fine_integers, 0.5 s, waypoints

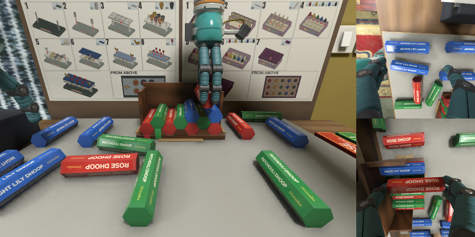R 557 -60 127, 0 -1 -100, -100 0 0, 110, tips 0 -63 146, 12 63 147, -12 63 147. L 397 267 93, 4 -2 -100, 100 -1 5, 121, tips 0 69 146, 12 -68 147, -12 -68 147. Base. Head 0 21. Camera 194 0 193, 94 0 -35, 0 -100 0
55749,-6008,12711,22159,-22218,120,10964,0,-6348,14610,1152,6334,14733,-1151,6319,14692,39728,26665,9340,22039,21730,264,12062,0,6950,14574,1152,-6820,14695,-1152,-6826,14702,0,0,0,13,3608

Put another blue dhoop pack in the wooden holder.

56080,-5953,12172,22206,-22234,166,9468,0,-5384,14792,1152,5500,14921,-1151,5420,14861,37807,29359,7480,22389,22058,-85,12044,0,6948,14579,1151,-6814,14701,-1152,-6772,14714,-16,6,0,1,3580
